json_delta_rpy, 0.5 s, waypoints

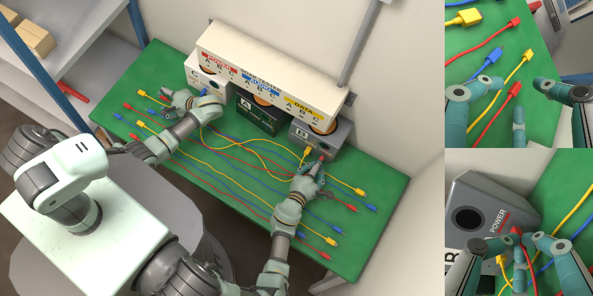R 596 -226 47, 95 11 -29, -29 -3 -96, 6, tips 0 -7 145, 8 8 146, -11 9 147. L 470 327 45, -8 82 -57, -6 57 82, 44, tips 0 30 146, 26 -15 146, -26 -15 146. Base. Camera 59 -323 1372, 27 26 -93, 63 -77 -3

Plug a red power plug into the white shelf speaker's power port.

{"right": {"position": {"x": 1.9, "y": 0.0, "z": 2.3}, "rotation": {"roll": 0.1, "pitch": -0.8, "yaw": -0.1}, "grip": 0.00, "thumb": {"thumb_x": 0.0, "thumb_y": 2.6, "thumb_z": -1.3}, "index": {"index_x": -6.5, "index_y": -7.4, "index_z": -3.8}, "middle": {"middle_x": 9.1, "middle_y": -7.8, "middle_z": -4.6}}, "left": {"position": {"x": 0.2, "y": -0.1, "z": -0.2}, "thumb": {"thumb_x": 0.0, "thumb_y": 0.1, "thumb_z": 0.0}, "index": {"index_x": 0.5, "index_y": -0.3, "index_z": -0.1}, "middle": {"middle_x": -0.5, "middle_y": -0.3, "middle_z": -0.2}}, "base": {"forward": -0.2, "left": 0.0, "turn_left": 0.0}}
